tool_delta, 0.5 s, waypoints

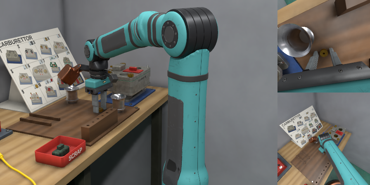R -150 524 1482, 0 100 0, -53 0 -85, 38. Camera 539, 0 30 95, 100 0 0

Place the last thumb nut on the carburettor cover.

R500500500501499500462
